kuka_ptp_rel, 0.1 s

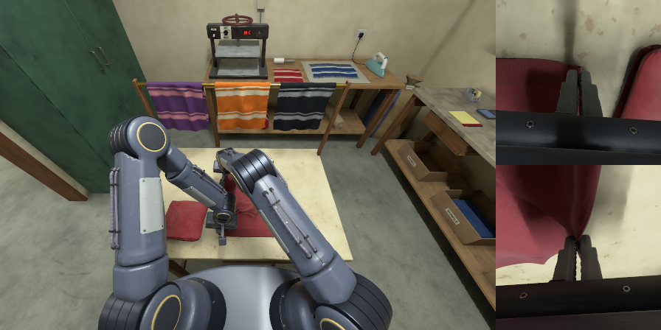R joints -39 84 -28 57 13 30 27, 626 116 845, 34 14 -93, 1 99 15, 5. L joints -8 56 12 123 -77 41 92, 333 118 842, 0 20 -98, 1 98 20, 3. Torso joints 591. Base. Head 0 50. Camera 51 1 1600, 64 0 -77, 0 -100 0

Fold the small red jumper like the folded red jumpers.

R: PTP_REL {A1 2.22, A2 -2.02, A3 2.80, A4 2.35, A5 0.57, A6 -2.50, A7 -2.74}
R: GRIP(6.9)
L: PTP_REL {A1 -1.92, A2 1.06, A3 0.29, A4 -1.33, A5 1.88, A6 2.74, A7 0.04}
L: GRIP(4.7)
